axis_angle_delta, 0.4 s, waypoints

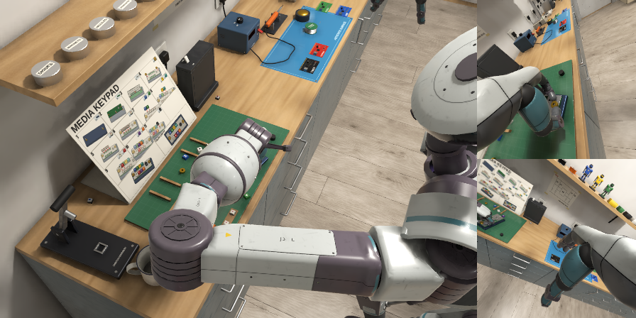R 327 -561 405, 0 0 -100, 100 -9 0, 119, tips 21 -14 152, 30 130 154, 6 130 155. L 582 -134 38, -1 1 -100, -39 92 1, 6, tips 25 -39 133, 26 -77 135, 9 -54 89. Camera 262 696 1097, 27 -58 -77, -90 -43 1

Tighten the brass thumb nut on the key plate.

right position: 0.0 0.0 0.0; thumb: 0.0 0.0 0.0; index: 0.0 0.0 0.0
left position: 0.0 0.3 0.1; rotation: 0.00 -0.02 1.00 34.4; thumb: 0.0 0.0 0.0; index: 0.0 0.0 0.0; middle: 0.0 -0.1 0.2
